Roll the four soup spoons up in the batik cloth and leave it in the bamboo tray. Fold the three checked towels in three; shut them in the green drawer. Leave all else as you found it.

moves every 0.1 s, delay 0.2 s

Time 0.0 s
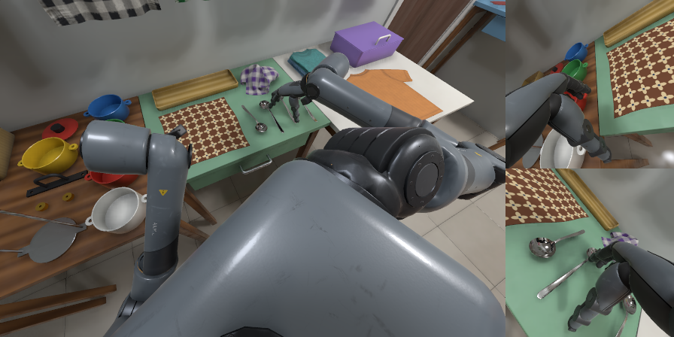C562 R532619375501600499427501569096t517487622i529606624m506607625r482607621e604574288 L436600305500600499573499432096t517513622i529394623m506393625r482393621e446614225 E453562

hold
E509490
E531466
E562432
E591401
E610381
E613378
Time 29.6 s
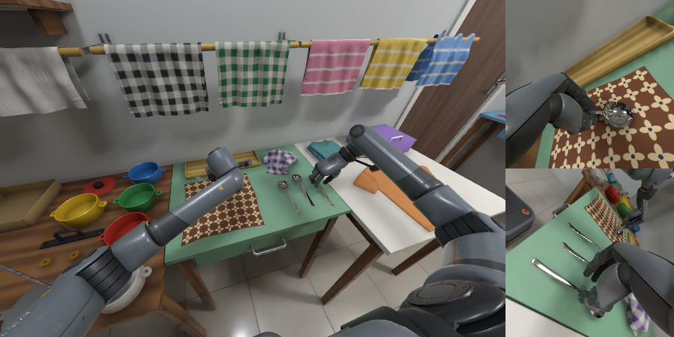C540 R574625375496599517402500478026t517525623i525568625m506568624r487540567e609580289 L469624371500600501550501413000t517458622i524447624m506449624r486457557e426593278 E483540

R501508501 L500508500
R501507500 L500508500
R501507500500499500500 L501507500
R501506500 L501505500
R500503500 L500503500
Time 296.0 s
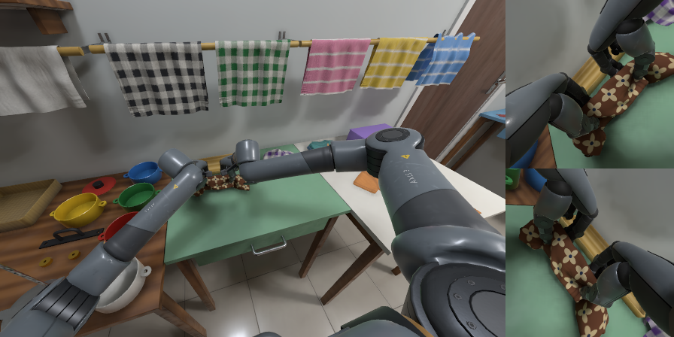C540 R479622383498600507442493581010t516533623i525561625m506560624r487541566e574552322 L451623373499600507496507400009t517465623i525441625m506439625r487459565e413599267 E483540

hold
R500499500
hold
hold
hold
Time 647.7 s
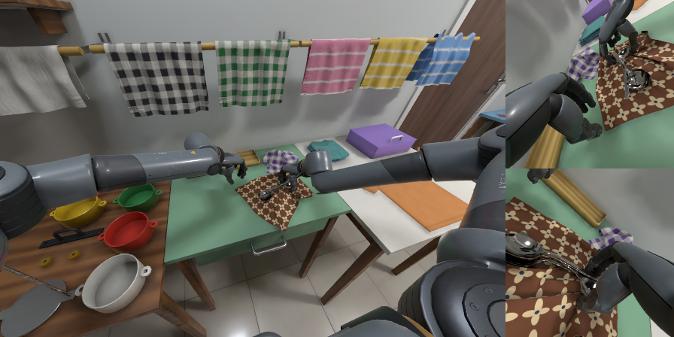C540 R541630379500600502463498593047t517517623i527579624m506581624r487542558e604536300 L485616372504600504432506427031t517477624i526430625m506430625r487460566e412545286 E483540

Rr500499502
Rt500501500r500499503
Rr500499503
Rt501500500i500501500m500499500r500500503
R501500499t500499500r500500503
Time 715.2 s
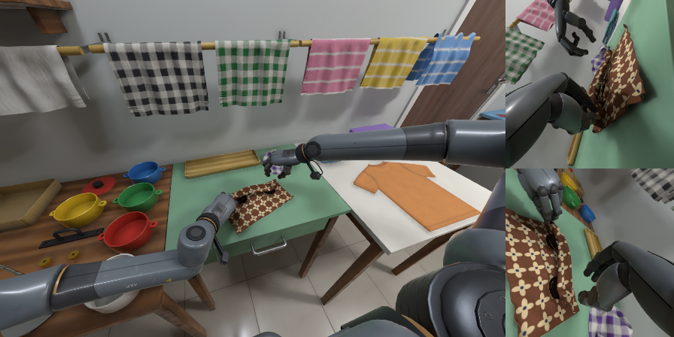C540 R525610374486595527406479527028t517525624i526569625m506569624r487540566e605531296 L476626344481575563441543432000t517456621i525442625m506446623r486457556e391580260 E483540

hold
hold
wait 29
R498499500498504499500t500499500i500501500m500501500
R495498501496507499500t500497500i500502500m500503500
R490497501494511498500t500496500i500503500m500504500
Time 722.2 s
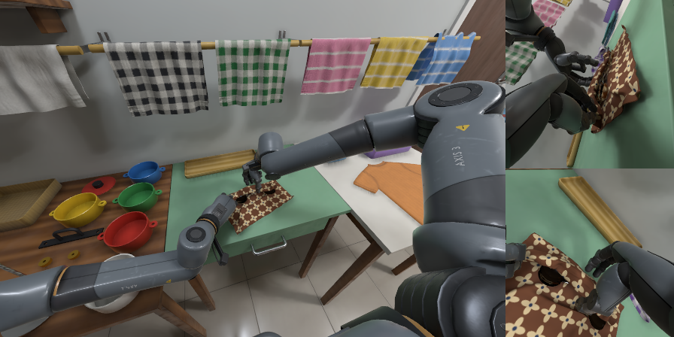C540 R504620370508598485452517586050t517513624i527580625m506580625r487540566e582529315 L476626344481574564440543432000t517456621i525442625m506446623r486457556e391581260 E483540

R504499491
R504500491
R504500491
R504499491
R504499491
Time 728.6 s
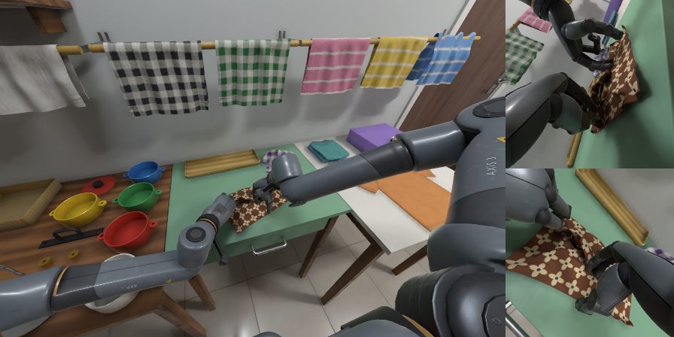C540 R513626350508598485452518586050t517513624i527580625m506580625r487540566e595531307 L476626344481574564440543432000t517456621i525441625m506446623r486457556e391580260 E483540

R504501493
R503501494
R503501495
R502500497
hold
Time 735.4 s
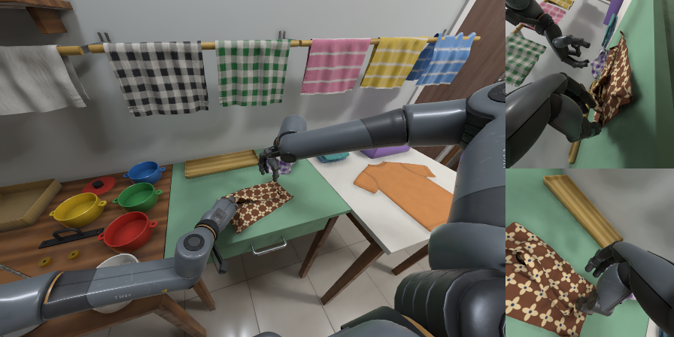C540 R520610374508598484452518586050t517513624i527580625m506580625r487540566e593526306 L477625339481574564440543432026t517474624i525432625m506432625r487460566e390580258 E483540

L499485500491496494500
L499482501489494492500t500502500i500498500m500498500
L499484501488493492500
L499487502488492493500t500502500i500498500m500498500
L499489503488492493500
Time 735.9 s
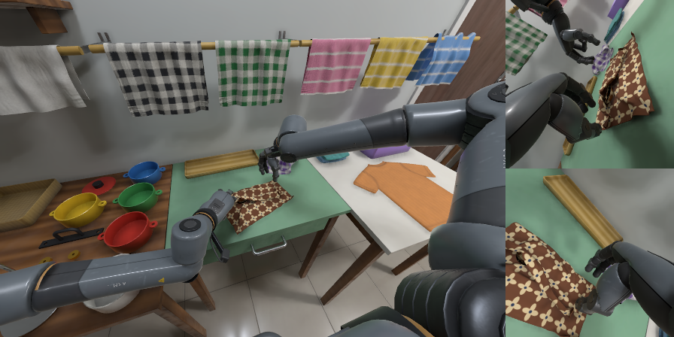C540 R520609374508598484452518586050t517513624i527580625m506580625r487540566e593526307 L477619339485585551450538422031t517477624i526430625m506429625r487460566e389576260 E483540

L498489504488492493500t500502500i500498500e504487510
L497490505488491494500m500499500e503486510
L497491506488491494500t500502500i500498500m500498500
L497492508489491493500
L496493509489491493500t500502500m500498500
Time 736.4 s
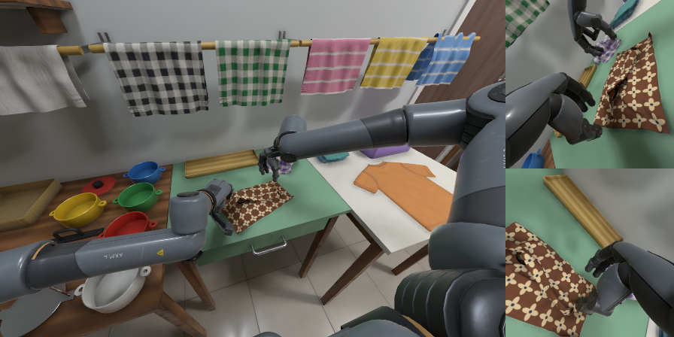C540 R520609374508598484452518586050t517513624i527580625m506580625r487540566e593526306 L476614340490595528467523408035t516479624i526427625m506427625r487460566e390570264 E483540

L496495509489492494500
L497497508490493495500i500499500
L498498506493495496500
L498498505496497497500
hold
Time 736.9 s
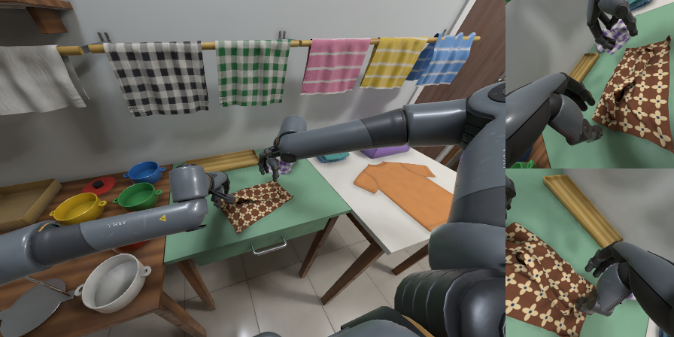C540 R520610374508598484452518586050t517513624i527580625m506580625r487540566e593526306 L474611344499600507483507402039t516481624i526425625m506425625r487460566e392567268 E483540

hold
L500500500500500500500
hold
R501500500t500501500i500499500m500499500 L500500501500499500500t500501500i500499500m500499500
R503500500501497500500 L503500503499498500500
R507500499502493501500t500502500i500498500m500498500 L508501507497498500500t500502500i500499500m500498500
R511500497503488503500t500505500i500498500 L513501511495497500500i500499500
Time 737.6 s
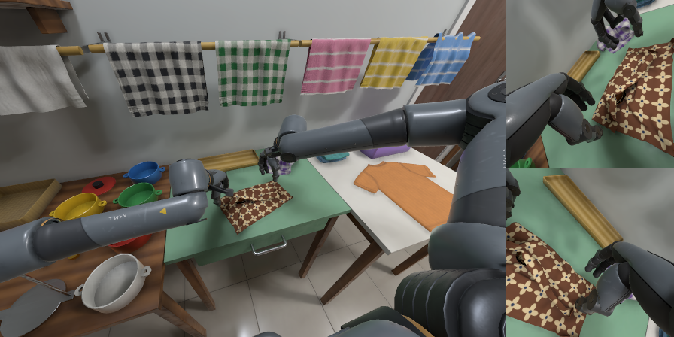C540 R520610374508598484452518586050t517513624i527580625m506580625r487540566e593526306 L474611345501600505486505401040t516481624i526425625m506425625r487460566e393566269 E483540

R514500496503485504500t500502500i500498500m500498500 L516501514494496501500t500502500i500498500e520494520
R514500496504484504500t500504500i500497500m500498500 L517501514494495501500m500499500
R514501496504484504500t501510499i500494499m500494499r500501498 L515502513494495501500t501502500i500498500m500498500
R513501496503484504500t500501500i500499500m500499500r500501500 L513503512494495500500t501502500
R511501496503483504500t500506499i500496499m500496499r500500499 L511503511494495500500t500502500i500498500m500498500
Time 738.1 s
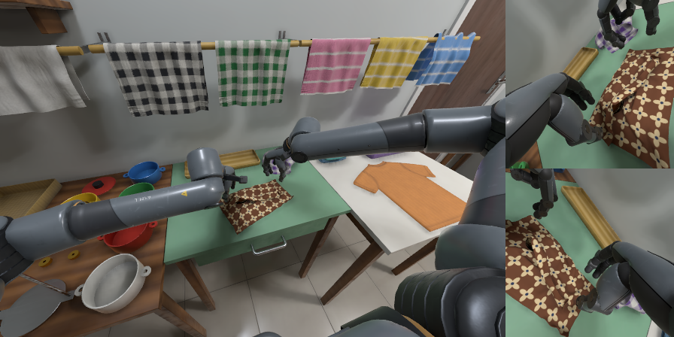C540 R526610373506599492434510574043t517517624i526577625m506577625r487540566e599527301 L480612351500600495492495400044t516483624i526423625m506423625r487460566e402565278 E483540

R510501496503483504500t500498500i500499500m500499500r500500501 L510503509494495501500t500502500
R511502495503484504500t500503500 L508504507494495501500
R510502495502483503500t500498501i500500501m500499501r500500501e503501497 L507504505
R509502495501483502500t500502500i500499500m500499500 L506504504499499500500
R506501495501483502500t500507498i500496499m500496499r500500498 L505505503
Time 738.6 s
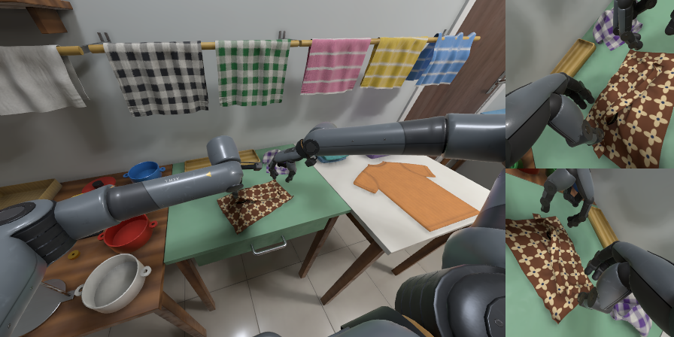C540 R532611370500600499414501551034t517523623i526573624m506573624r487541566e605530296 L487614356500599483502483401049t517486624i527421625m506420625r487460566e413564285 E483540

R507502495500483502500t500501500i500498500m500498500r500500501 L504506502
R507502495500483502500t500501500i500499500r500499500 L504507502
R506503495500483502500t500497501r500500501 L503508502
R505503495500484502500 L502507501
R504502495501486502500 L501506500
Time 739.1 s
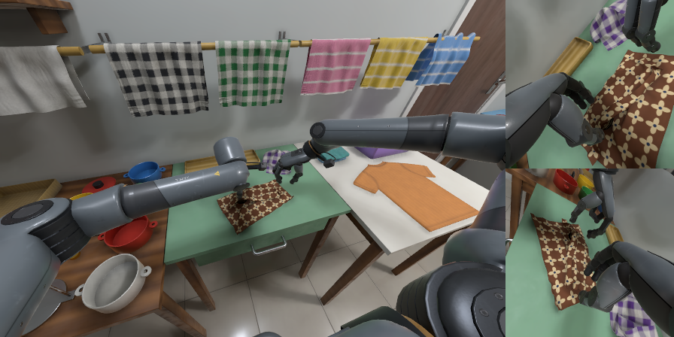C540 R536612368497600500402497521028t517525623i526570624m506570624r487540566e605532297 L489617357500598482503482402049t517486624i527420625m506420625r487460566e417566286 E483540

R503502496500489501500t500499500 L501504500
R502501497500493501500 L501503500
R501500499500496500500
R500500500500499500500
hold
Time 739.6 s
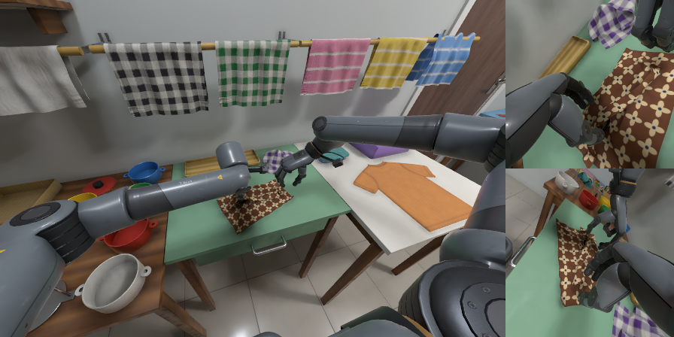C540 R538613365494600500400494498030t517524623i526570624m506570624r487540567e604534299 L490620358500598482502482402049t517486624i527420625m506420625r487460566e418567286 E483540

hold
L500501499
L501503497
L502504495
L502504494
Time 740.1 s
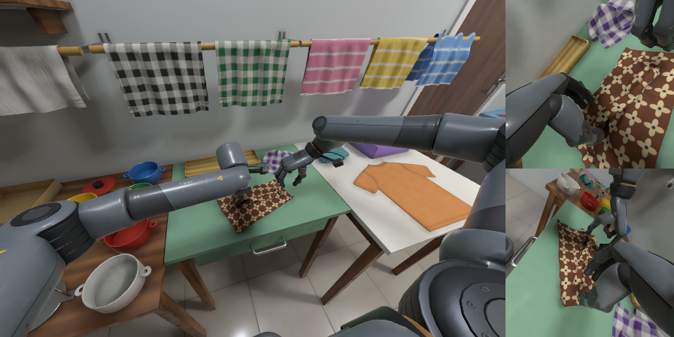C540 R538613365494600500400494497030t517523623i526570624m506570624r487540567e604534299 L490621357500598482502482402049t517486624i527420625m506420625r487460566e418567286 E483540

L502503493
L502501492
L502500492
L503499491
L503499491
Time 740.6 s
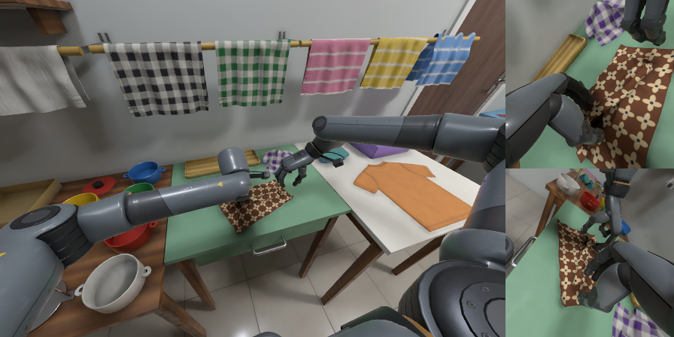C540 R538613365494600500400494497030t517523623i526570624m506570624r487540567e604534299 L491622354500598482503482402049t517486624i527420625m506420625r487460566e417569286 E483540

L502499492
L502499492
L502500492e498497500
L502501492
L503501492
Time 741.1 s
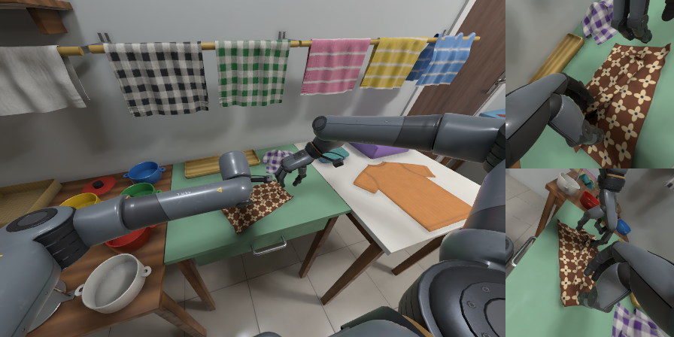C540 R538613365494600500400494497030t517523623i526570624m506570624r487540567e604534299 L493622349500598482503482402049t517486624i527420625m506420625r487460566e416569285 E483540

L503502491
L502503492
L501505493
L501506494
L501507495
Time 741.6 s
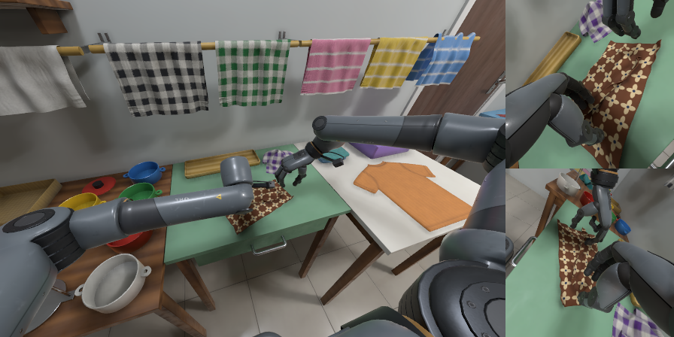C540 R538613365494600500400494497030t517523623i526570624m506570624r487540567e604534299 L494623345500598482502482402049t517486624i527420625m506420625r487460566e415569284 E483540

L501507495
L501507495
L500506496
L500504497
L500503498m500499500
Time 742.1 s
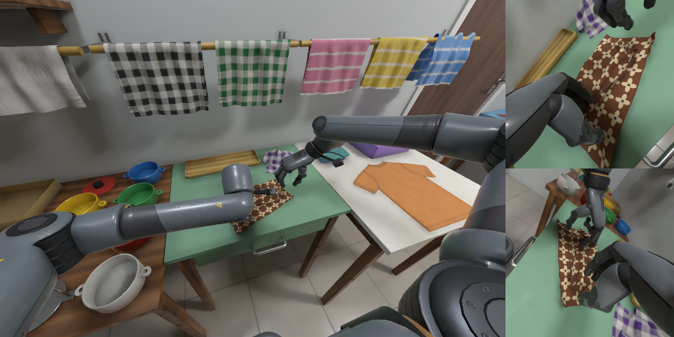C540 R538613365494600500400494497030t517523623i526570624m506570624r487540567e604534299 L495626342500598482502482402049t517486624i527420625m506420625r487460566e414571284 E483540

hold
hold
hold
hold
hold
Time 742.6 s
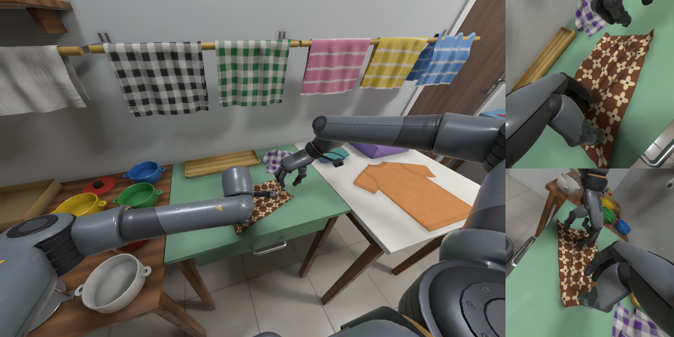C540 R538613365494600500400494497030t517523623i526570624m506570624r487540567e604534299 L495627342500598482503482402049t517486624i527420625m506420625r487460566e414572283 E483540

hold
L501496496
L501491492t500497500i500503500m500503500
L499483492i500501500m500501500
L497479493501502500500t500492499i500504499m500504499r500500498
L496483492503507499500t500496500i500504500m500504500r500500501
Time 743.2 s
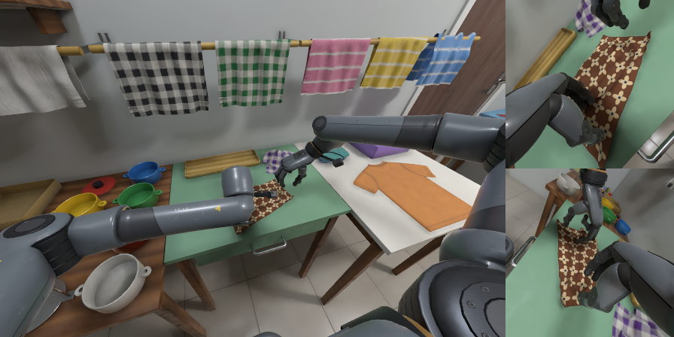C540 R538613365494600500400494497030t517523623i526570624m506570624r487540567e604534299 L495625339500598482503482402047t517485624i526422625m506421625r487460566e413572283 E483540

L497490491504512498500t500496500i500503500m500503500r500499500
L496494490505515498500t500500501r500500501e482495490
Re498497501 L496496490505516499500t500499500i500501500m500501500
L496497490505515499500t500492498i500504499m500505499r500500499
L496497490505515498500t500499499i500501500m500501500r500500501
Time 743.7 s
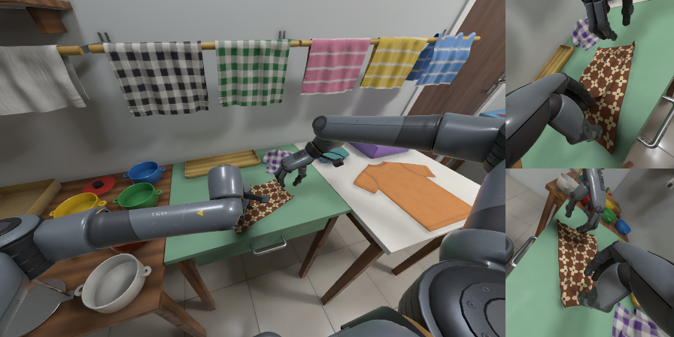C540 R538613365494600500400494497030t517523623i526570624m506570624r487540567e604534299 L493618335500599490484490402038t517480624i526426625m506425624r487460567e406568280 E483540

L495498489506516498500t500495499i500502500m500501500r500500499
L495498489506515498500t500502501i500500501m500501501r500500501
L495499489505514498500t500500501m500501500r500500499
L495499491504512498500t501493499i500504499m500505499r500500498
L496500493503509499500t500501500i500502500m500501500r500500501
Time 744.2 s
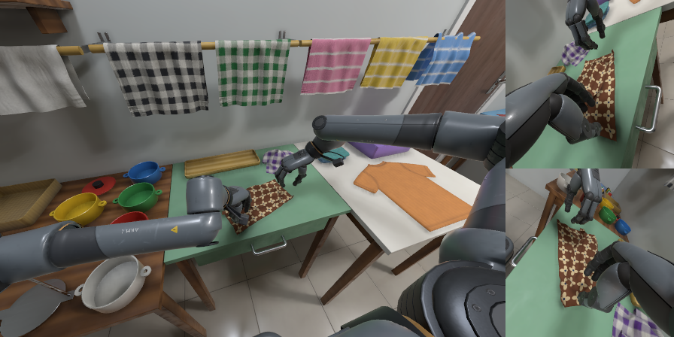C540 R538613365494600500400494497030t517523623i526570624m506570624r487540567e604533299 L491616330501600501456501410031t517476623i526428625m506428625r487460567e397568272 E483540

L498500495502506499500r500500501
L499500497501503500500
L500500499500501500500
hold
hold
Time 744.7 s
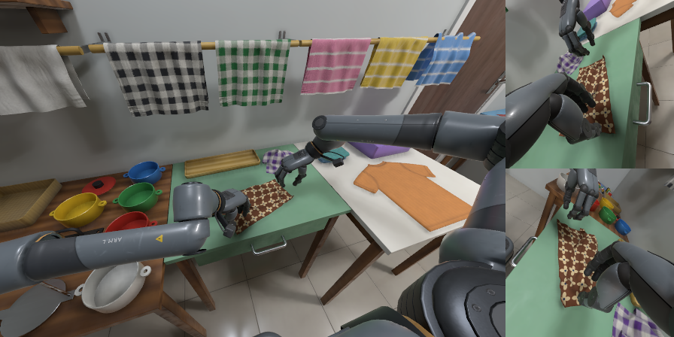C540 R538613365494600500400494497030t517523623i526570624m506570624r487540567e604533299 L489616327503600505445506417030t517476623i526430625m506430624r487460567e392568267 E483540

R500502499500503500500i500501500 L500501500500499500500
R501503498500507500500t500504499i500499500m500498499r500500499 L500503499500497500500i500501500
R501505497500512500500t500501500m500499500r500500501 L500505498500495500500t500499500m500501500
R502507497500515499500t500503500i500499500m500499500r500499500 L500506498500493500500t500501500m500501500
R502508497500516499500t500499501r500500501 L500507498500492500500t500496499i500503499m500502499r500500499
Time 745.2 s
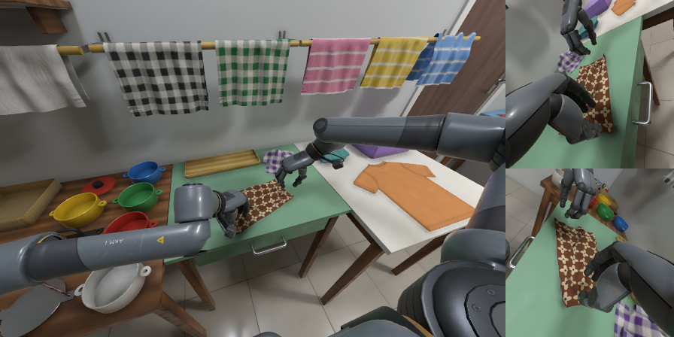C540 R538614365494600500400494504028t517525623i526570624m506569624r487540566e604533298 L489617327503600505448506415030t517477623i526430625m506430624r487460567e392568267 E483540

R501508497500516500500t500503500i500499500m500499500r500500499 L499507498500492500500t500501500i500501500m500500501r500500501
R501508497500516500500t500499500r500501500 L499507498500493500500t500497500i500502500m500501500r500500499
R501508497500516500500t500503499m500499500 L500507497500493500500t500500501i500499500r500500501
R501508497501517500500t500507499i500498500m500497500r500500498 L500507498501493500500
R501508497501516500500t500499500i500501500m500501500r500499500 L500507498501493500500i500499500
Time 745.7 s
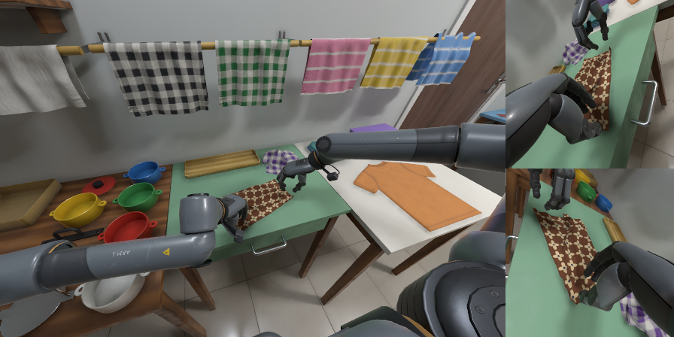C540 R539619364495600502406494534026t517526623i525568624m506568624r487541566e608532292 L489621326503600505460506408027t517475623i525432625m506431625r487460566e393573267 E483540

R501507497500515500500t500502500i500499500m500499500r500499500 L500506498500493500500e504504502
R501506498500513500500t500496501m500500501r500500501 L500505498500494500500
R500504498500510500500 L500505499500496500500
R500503498500507501500 L500504499500497500500
hold
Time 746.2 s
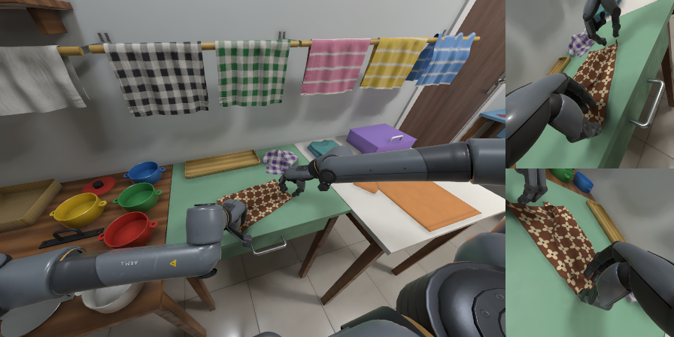C540 R540623362495600503419494558023t517528623i525567624m506567625r487540566e611532288 L489625325502600506472506404027t517475624i525431625m506431624r487460567e395577267 E483540

hold
hold
R501502500 L499502499
R502504499 L499504498
R502507499 L499507498
R501509499 L500509499
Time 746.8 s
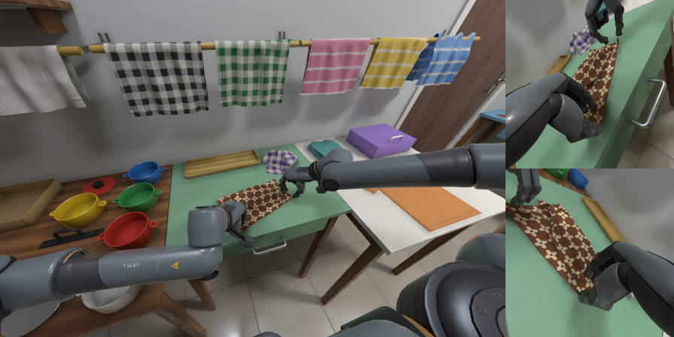C540 R540624362495600504421494561024t517526624i525567624m506567625r487540567e611533288 L489625325502600506473506404027t517475624i525431625m506431624r487460567e396578267 E483540

R500510500 L500510499
R501510500500501500500 L500509500
R501508500 L500507500
R500505500 L500504500
hold
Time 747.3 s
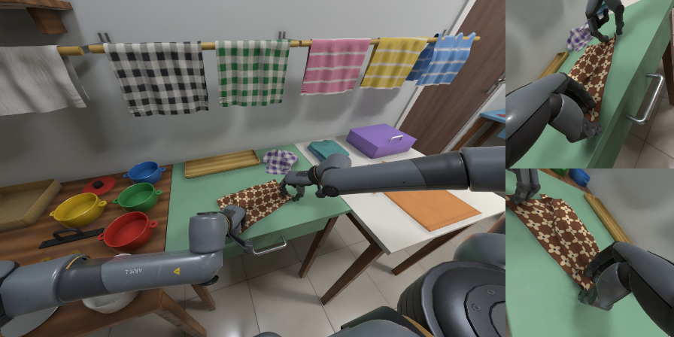C540 R541628362495600504422494562024t517526624i525567624m506567625r487540567e611534289 L489630324502600506473506404027t517475624i525431625m506431624r487460567e396580266 E483540

hold
hold
R500501500
R500502500
R500503500
R500504500
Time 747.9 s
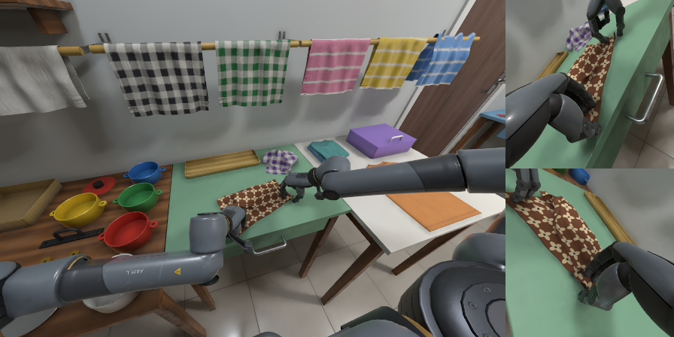C540 R541630362495600504422494562024t517526624i525567624m506567625r487540567e611535290 L489631324502600506473506404027t516475624i525431625m506431624r487460567e396581266 E483540

L500503500t501500499
R500503500
Lt501500500
hold
Rt501500500 Lt501496500i500502500m500502500r500500499
Lt501491499i500504499m500504499r500500497
Lt501490498i500505499m500505499
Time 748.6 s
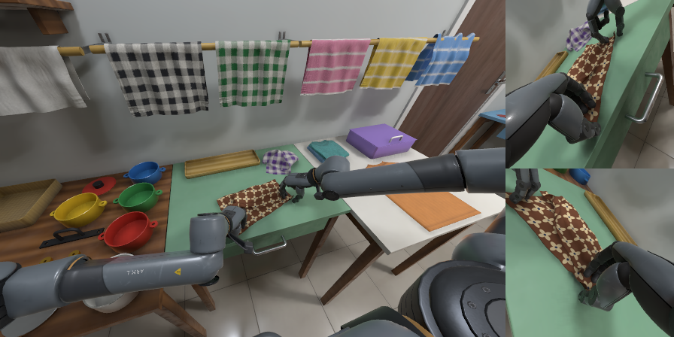C540 R540630362495600504422494562024t516526624i525567624m506567625r487540567e611535290 L489631324502600506473506404026t516474623i525432625m506432624r487460567e396581266 E483540

Rt501502500i500499500m500498499 Lt501492498i500504499m500504499r500500497
R500503501t501503499i500500501m500497499 L500502502t501495498i500504499m500503499r500500497
R499503502t501508498i500498499m500495498r500500498 L500502503t501495499m500503499r500500497
R498502502t502516496i500494498m500493497r500500497 L500502504t501494499i500504500m500504499r500500497
R498502502t502516496i499493498m500493498r500500497 L500502504t501492498i500505499m500504499r500500497
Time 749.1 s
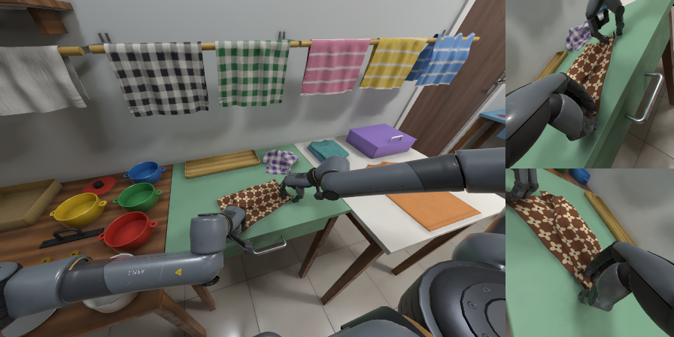C540 R540630362495600504422494562022t516527623i525567625m506565624r487540566e610535290 L489631324502600506473506404009t518464621i525438623m506438623r487460562e396581266 E483540

R498501502t502518494i499492498m500492497r500500497 L500502504t501489496i499507498m500506498
R498501502t501514495i499492498m500493498r500500497 L500502503t501490496i500506498m500506498r500499498
R498502501m500494498r500500497 L501502502t501492497i500505499r500499498
R498503501i499493498r500500497 L501502503t501493498m500502500
R499504501t501506498i500495499m500496499 Lt501494499r500499499
